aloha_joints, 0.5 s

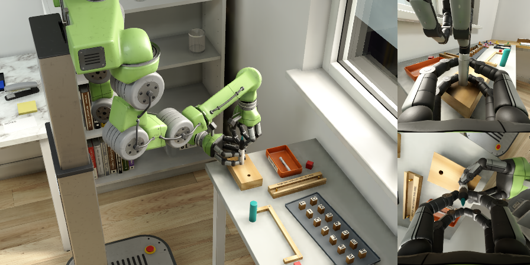R joints -19 -18 81 43 129 135 31, 474 -63 126, 0 0 -100, -46 89 0, 11, tips 19 -14 145, 18 13 145, -18 5 141, -18 -5 141. L joints -15 -15 5 83 123 -51 -13, 456 -69 67, 57 -82 0, -82 -57 0, 12, tips 18 14 145, 18 -14 145, -18 -15 146, -18 14 145. Torso joints 726. Base. Camera -183 -1490 1382, 25 75 -61, 95 -33 -1
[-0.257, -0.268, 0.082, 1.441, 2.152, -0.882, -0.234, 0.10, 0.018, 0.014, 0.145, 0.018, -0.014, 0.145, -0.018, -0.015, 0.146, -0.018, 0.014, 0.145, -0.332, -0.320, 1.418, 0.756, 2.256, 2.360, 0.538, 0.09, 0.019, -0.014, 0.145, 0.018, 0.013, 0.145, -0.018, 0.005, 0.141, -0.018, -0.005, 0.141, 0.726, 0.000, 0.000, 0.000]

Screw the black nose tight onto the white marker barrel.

[-0.257, -0.267, 0.081, 1.440, 2.154, -0.883, -0.236, 0.00, 0.019, -0.015, 0.128, 0.017, 0.028, 0.118, -0.019, 0.027, 0.119, -0.019, -0.027, 0.117, -0.290, -0.282, 1.253, 0.956, 2.158, 2.502, 1.406, 0.00, 0.019, 0.013, 0.130, 0.018, -0.025, 0.121, -0.018, -0.024, 0.122, -0.018, 0.024, 0.122, 0.726, 0.000, 0.000, 0.000]
